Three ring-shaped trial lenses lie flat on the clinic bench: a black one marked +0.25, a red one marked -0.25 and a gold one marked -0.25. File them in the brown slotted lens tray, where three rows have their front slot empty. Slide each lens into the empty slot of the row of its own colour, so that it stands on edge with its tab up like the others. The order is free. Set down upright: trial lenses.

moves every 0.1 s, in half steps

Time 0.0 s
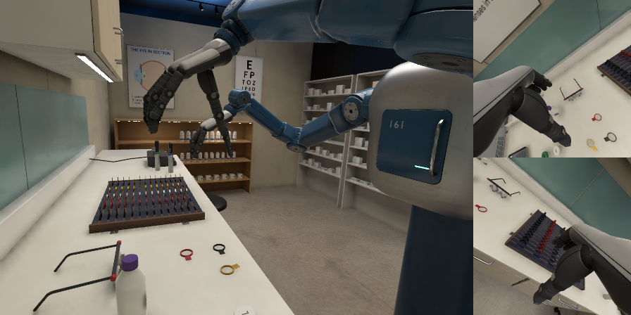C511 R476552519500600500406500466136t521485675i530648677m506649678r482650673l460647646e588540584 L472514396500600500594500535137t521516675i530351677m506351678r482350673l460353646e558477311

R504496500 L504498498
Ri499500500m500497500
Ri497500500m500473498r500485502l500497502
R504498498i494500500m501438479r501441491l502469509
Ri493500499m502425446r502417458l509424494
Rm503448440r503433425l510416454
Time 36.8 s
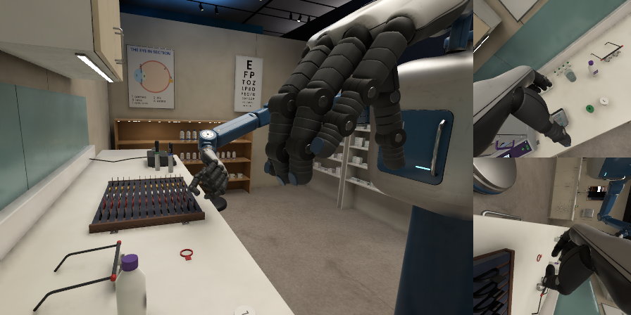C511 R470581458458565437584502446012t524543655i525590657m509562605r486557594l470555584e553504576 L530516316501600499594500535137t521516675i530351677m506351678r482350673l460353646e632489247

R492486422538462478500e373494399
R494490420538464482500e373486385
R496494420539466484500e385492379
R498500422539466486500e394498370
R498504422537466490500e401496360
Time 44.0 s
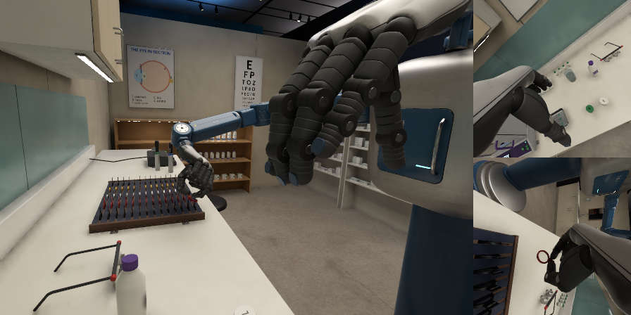C511 R461580460474572436593501463000t524551654i526581657m509563596r486559586l469558577e535507560 L530516316500600500594500535137t521516675i530351677m506351678r482350673l460353646e633489247

R497486587465534516500
R499490587468534519500
R499494587470534521500
R499498585472536523500
R501502582472536525500
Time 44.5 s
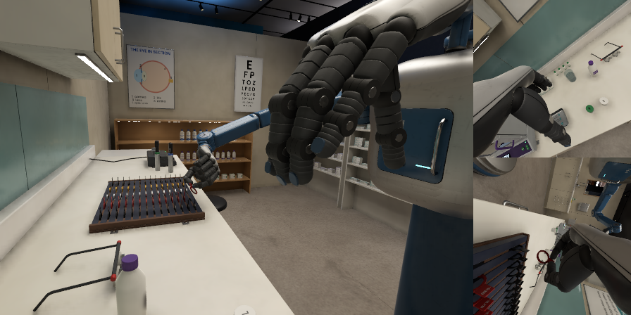C511 R458577482441546434575502434000t524551654i526581657m509563596r486559586l469558577e560504581 L530516316500600500594500535137t521516675i530351677m506351678r482350673l460353646e633489247

R501504582475536529500
R501508582479536530500
R500510580481536530500
R498512581483536532500
R495524569487532532500
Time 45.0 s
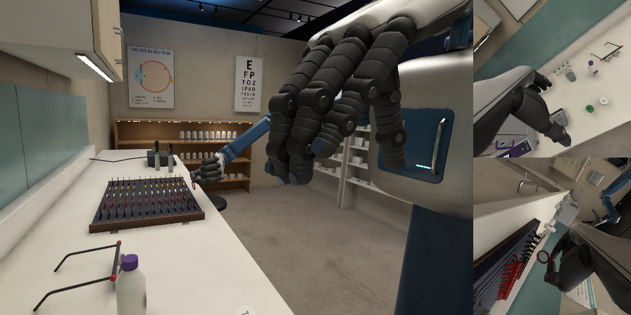C511 R455578505414515452550505413000t524551654i526581657m509563596r486559586l469558577e575498588 L530516316500600500594500535137t521516675i530351677m506351678r482350673l460353646e633489247

R491544549489524527500
R489552527492516521500
R489546509497510514500
R494530501499504510500
R500516498 L506498497
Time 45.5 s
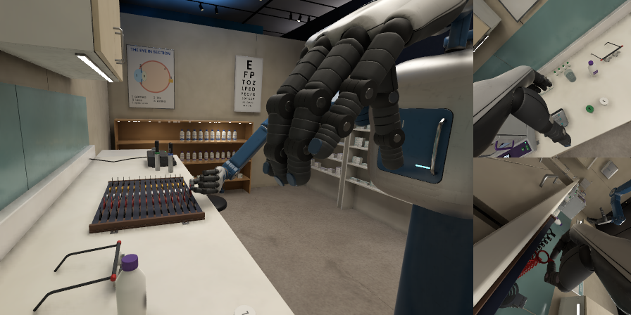C511 R452589511409500459541506409000t524552654i526581657m509563596r486559586l469558577e570504586 L530516316501600500594500535137t521516675i530351677m506351678r482350673l460353646e633489247

R502504498
hold
Rt501502500
R502498500
hold
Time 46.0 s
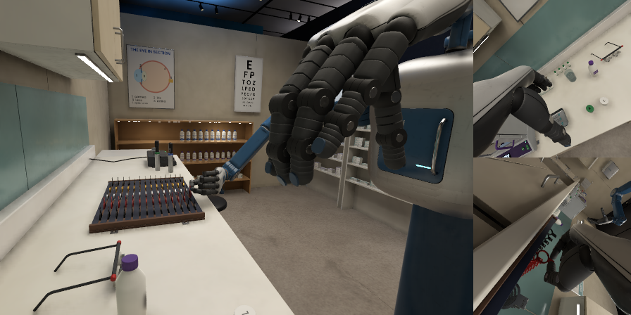C511 R452589510409500460540507409000t525552655i526581657m509563596r486559586l469558577e569505586 L530516316501600500594500535137t521516675i530351677m506351678r482350673l460353646e633489247

hold
hold
hold
R504496498
R504496496
hold
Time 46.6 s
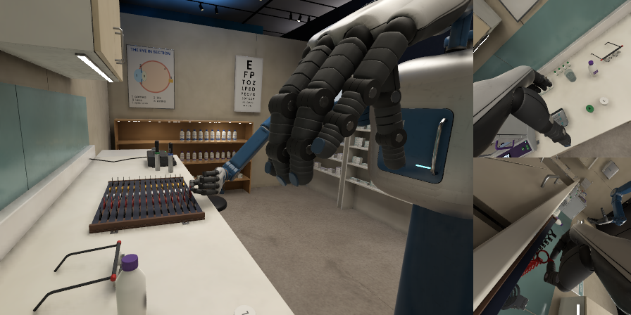C511 R452589510409500460540507409000t525551655i526581657m509563596r486559586l469558577e569505586 L530516316501600500594500535137t521516675i530351677m506351678r482350673l460353646e633489247

hold
R504496500
hold
hold
R502498500500502500500
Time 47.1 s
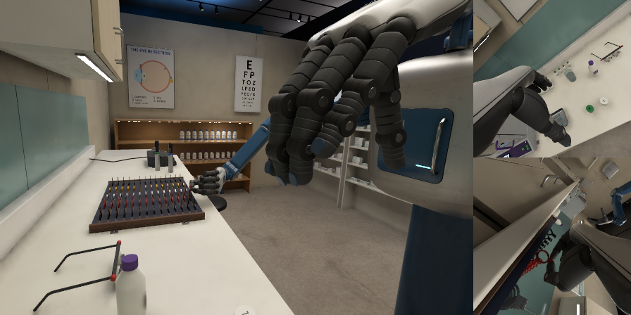C511 R452589510408500460540507409000t525551655i526581657m509563596r486559586l469558577e570505586 L530516316501600500594500535137t521516675i530351677m506351678r482350673l460353646e633489247

R502502500502504500500
R504502500502504500500
R504502500
R504504500500502500500
R502506500
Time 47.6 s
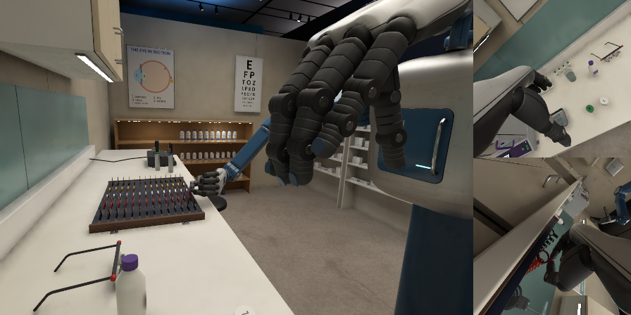C511 R452591511407500462538507408000t525551655i526581657m509563596r486559586l469558577e570505586 L530516316501600500594500535137t521516675i530351677m506351678r482350673l460353646e633489247

R502506498
R502506498
R504508500
R504508500
R502506500
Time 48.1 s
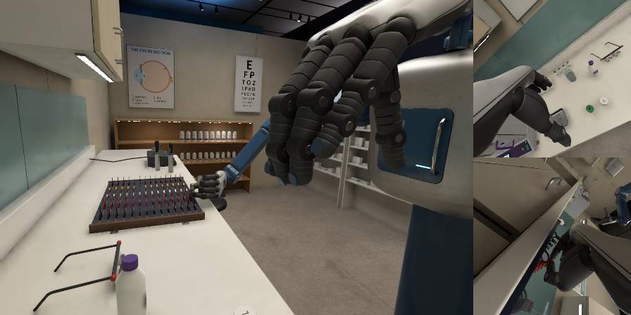C511 R452593510407500462538507408000t525551655i526581657m509563596r486559586l469558577e569506585 L530516316501600500594500535137t521516675i530351677m506351678r482350673l460353646e633489247

R502506500
R502506498
R504506498
hold
hold
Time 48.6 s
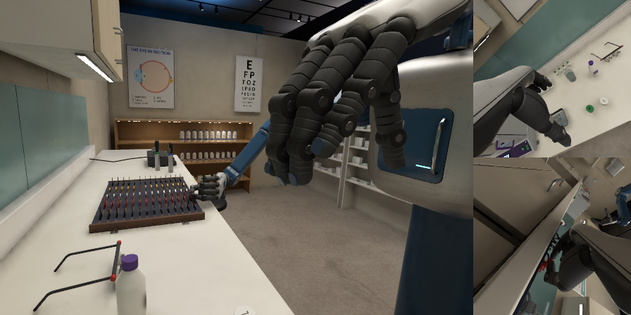C511 R452595511407500462538507408000t525551655i526581657m509563596r486559586l469558577e568507584 L530516316501600500594500535137t521516675i530351677m506351678r482350673l460353646e633489247

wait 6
R502496498t500501499i500499499
Rt500501500i500499500
Rt500499500i500501500
hold
Rt500498500i500502500
Rt500497500i499503500m500500502r500499502l500499502
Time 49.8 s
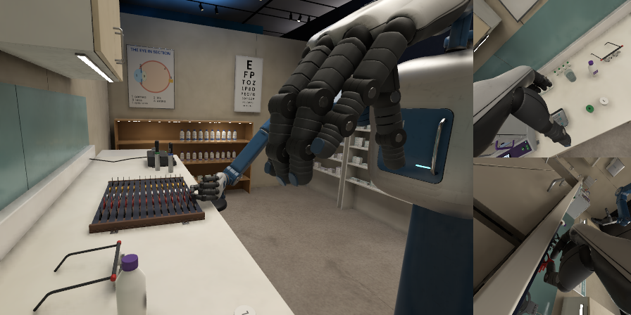C511 R452595510407500462538507408000t525550655i526582657m509563597r486559586l469558577e568507584 L530516316501600500594500535137t521516675i530351677m506351678r482350673l460353646e633489247

Rt500495500i499506500m500499505r500500503
Rm500500503r500501504l500500502
Rt500498499m499500503r500500503l501500502
Rm499500503r500500503l501500502
Rm500500503r500500503l500500502
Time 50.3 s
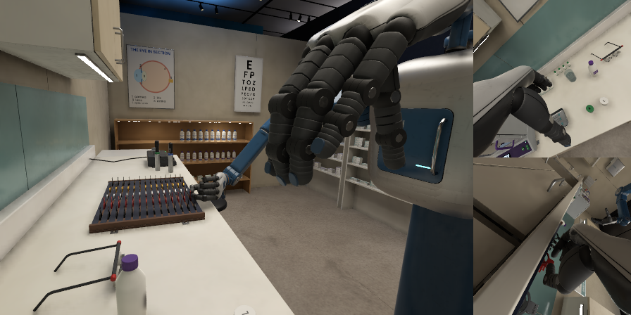C511 R452595510407500462538507408008t524546654i525588657m509562602r486558590l470557581e568507584 L530516316501600500594500535137t521516675i530351677m506351678r482350673l460353646e633489247

Rm500500503r500500502l500500502
Rr500499502l500500502
Rm500500502l501499502
Rr500499501
R508492501
R521486506
R533476511
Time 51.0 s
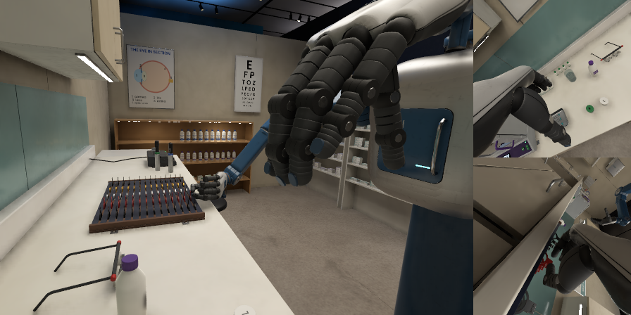C511 R453595511407500462537507408008t524546654i525588657m509562605r486557594l470556584e569506585 L530516316501600500594500535137t521516675i530351677m506351678r482350673l460353646e633489247

R546464515
R552458517
R554456518
R552454517
R552454517
